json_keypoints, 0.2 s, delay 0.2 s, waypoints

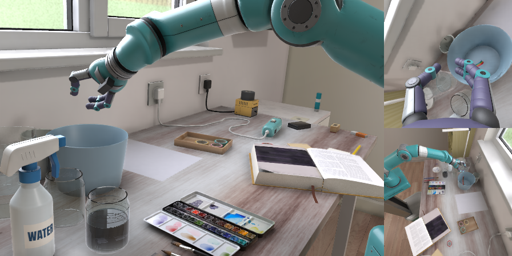R 670 -366 969, 66 -47 -58, -75 -34 -56, 24, tips 0 -20 122, 10 19 123, -10 19 123. Camera 441 393 1132, 0 -96 -27, -100 -2 7
{"arm": {"points": [590.7, -309.1, 1038.7, 686.3, -358.2, 981.1, 653.1, -373.5, 956.0], "thumb": [0.0, -19.8, 122.0], "index": [9.7, 18.8, 123.4], "middle": [-9.7, 19.1, 123.0]}}

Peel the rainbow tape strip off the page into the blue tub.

{"done": true}
